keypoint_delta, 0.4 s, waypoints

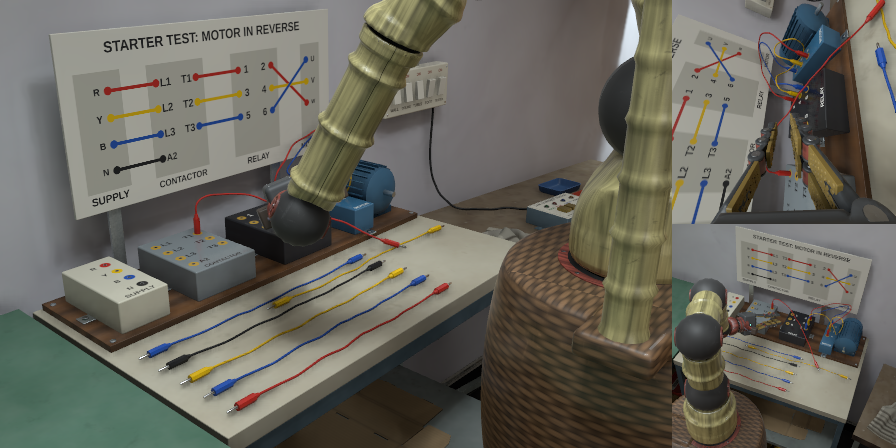R -105 416 1210, -19 24 95, 36 92 -16, 20. Base. Camera 561, 0 35 93, 100 1 0

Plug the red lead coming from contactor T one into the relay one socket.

R506484522591542498540539481 B500500500
